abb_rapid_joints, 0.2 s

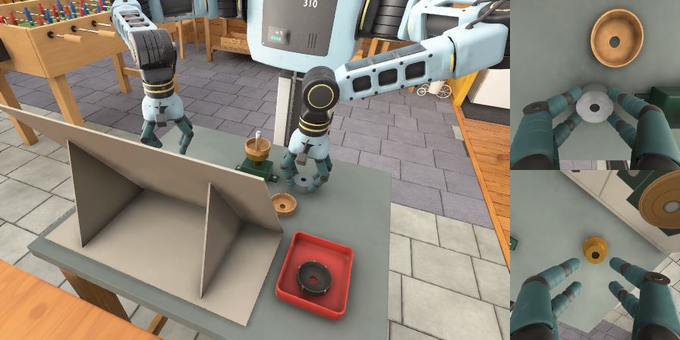R joints 87 39 -91 96 -93 88 -73, 490 -147 73, -1 -1 -100, 65 -76 0, 37, tips 18 -26 131, 19 27 131, -19 27 131, -19 -26 131. L joints 103 47 -118 120 -92 69 -14, 396 160 28, 0 0 -100, 10 -100 0, 31, tips 18 23 132, 19 -24 131, -19 -24 132, -19 24 131. Torso joints 656. Base. Camera 900 278 458, -70 -34 -63, -46 89 3
T_ROB_R: MoveAbsJ [86.6,38.9,-90.9,96.1,-92.9,87.7,-73.4], vmax, fine, tool0;
T_ROB_R: g_MoveTo 36.7;
T_ROB_R: Set_thumb [18.2,-26.3,131.1];
T_ROB_R: Set_index [18.6,26.6,130.9];
T_ROB_R: Set_middle [-18.6,26.9,131.2];
T_ROB_R: Set_ring [-18.6,-26.3,130.9];
T_ROB_L: MoveAbsJ [103.0,46.9,-118.5,119.8,-91.6,69.2,-13.6], vmax, fine, tool0;
T_ROB_L: g_MoveTo 30.7;
T_ROB_L: Set_thumb [18.3,23.0,131.7];
T_ROB_L: Set_index [18.6,-23.9,131.3];
T_ROB_L: Set_middle [-18.6,-24.3,131.6];
T_ROB_L: Set_ring [-18.6,24.0,131.2];
Set_torso [656.4];
Set_base [0.0,0.0,0.0];

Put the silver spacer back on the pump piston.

T_ROB_R: g_MoveTo 36.9;
T_ROB_R: Set_thumb [18.2,-26.5,131.1];
T_ROB_R: Set_index [18.6,27.0,131.0];
T_ROB_R: Set_middle [-18.6,27.2,130.8];
T_ROB_R: Set_ring [-18.6,-26.7,130.7];
T_ROB_L: MoveAbsJ [103.0,47.0,-118.5,119.7,-91.6,69.2,-13.2], vmax, fine, tool0;
T_ROB_L: g_MoveTo 14.4;
T_ROB_L: Set_thumb [18.3,10.2,126.6];
T_ROB_L: Set_index [18.6,-4.6,124.2];
T_ROB_L: Set_middle [-18.6,-3.4,123.5];
T_ROB_L: Set_ring [-18.6,4.1,124.1];
